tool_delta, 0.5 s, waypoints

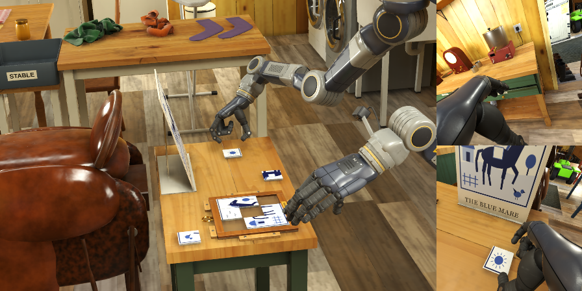R 1 894 1962, 6 88 -46, -99 0 -13, 37, tips 15 11 113, 15 83 114, 6 44 74, -10 40 66, -22 39 59. L 151 696 1200, -38 92 12, 83 28 48, 96, tips 15 12 123, 21 -106 124, 4 -106 125, -13 -107 122, -28 -104 102. Base. Camera 931, -2 42 91, 100 4 0

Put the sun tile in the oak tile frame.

R503499537500500500496t501504496i501496494m500500500r500501499l500500500 L500500500500500500500 B500500500
